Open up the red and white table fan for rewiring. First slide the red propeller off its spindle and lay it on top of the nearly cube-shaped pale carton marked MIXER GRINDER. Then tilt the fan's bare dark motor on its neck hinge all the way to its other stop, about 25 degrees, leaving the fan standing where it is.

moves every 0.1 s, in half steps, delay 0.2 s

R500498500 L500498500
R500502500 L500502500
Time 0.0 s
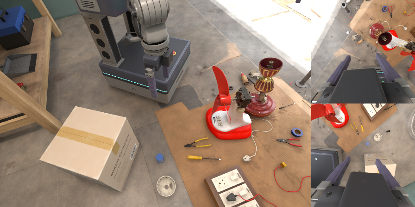C555 R494606342500600499457499410080e486543366 L657606464500600500456500410080e634543475

R501514502e500516500 L500514500e500516500
R501532502e500532500 L501532502e500532500
R500546500e500544500 L501548502e500544500
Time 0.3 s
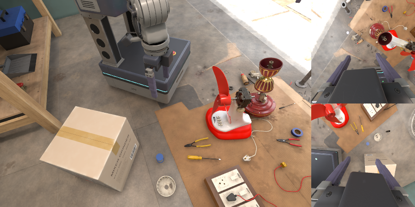C555 R494606342500600499457499410080e486544366 L657606464500600500456500410080e634544475

R500558500e500548500 L501558502e500548500
R498558501e500548500 L500558500e500548500
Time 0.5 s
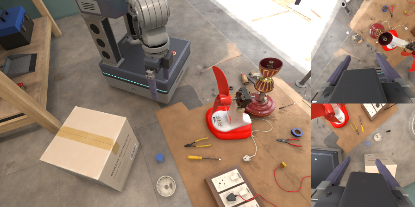C555 R494610342500600499457499410080e486549366 L657610464500600500456500410080e634549475

R499558502e500546500 L498558501e500546500
R500558500e500548500 L498560501e500548500
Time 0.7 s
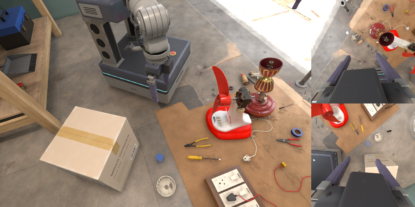C555 R494616342500600499457499410080e486554366 L657616464500600500456500410080e634554475

R500558500e500548500 L500558500e500548500
R500554500e500548500 L500554500e500548500
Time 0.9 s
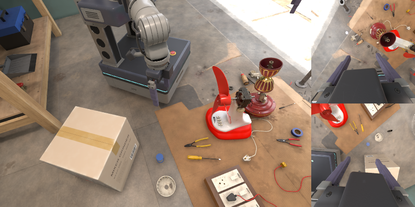C555 R494621342500600499457499410080e486559366 L657621464500600500456500410080e634559475

R501542502e500544500 L500542500e500544500
R501524502e500528500 L501526502e500528500
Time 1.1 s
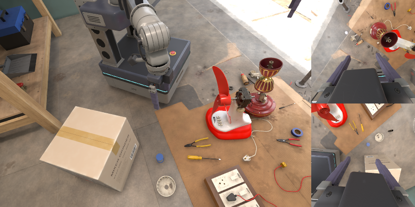C555 R494625342500600499457499410080e486564366 L657625464500600500456500410080e634564475

hold
hold
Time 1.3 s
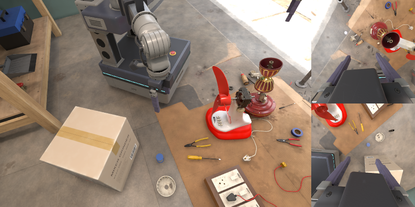C555 R494630342500600499457499410080e486567366 L657630464500600500456500410080e634567475

R500496500 L498496501
hold
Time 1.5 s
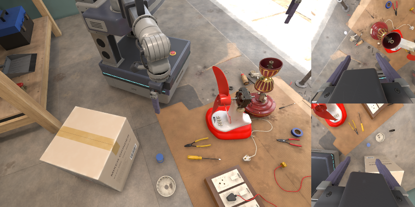C555 R494630342500600499457499410080e486567366 L657630464500600500456500410080e634567475

L500498500
R503498503499498498500
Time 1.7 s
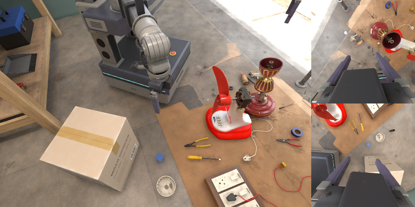C555 R494630342500600499457499410080e486567366 L656630464500600500456500410080e634567475

R513498509496496495500
R528496517495492489500
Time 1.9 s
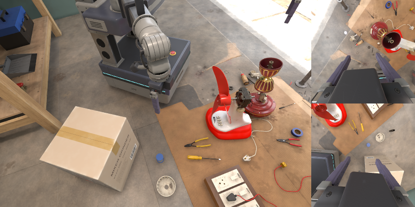C555 R495630342500600499457500410080e486567366 L657630464500600500456500410080e634567475

R548494531493486483500
R565492540491482475500
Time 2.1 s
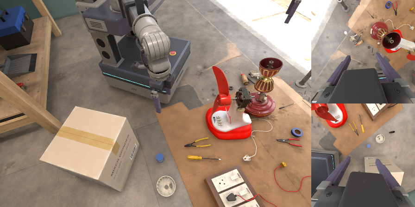C555 R497630343504600498459499409080e486567368 L657630464500600500456500410080e634567475

R575488546490478472500
R580484549490478470500
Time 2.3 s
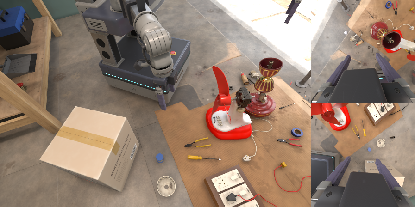C555 R503629347512599495465500406080e487567373 L657630464500600500456500410080e634567475

R583480552491476467500
R581476553493476467500
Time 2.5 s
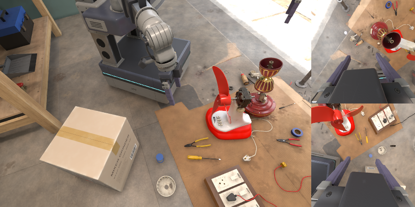C555 R511628352522597493473500404080e488567379 L657630464500600500456500410080e634567475

R581472553493476467500
R581468553495478466500
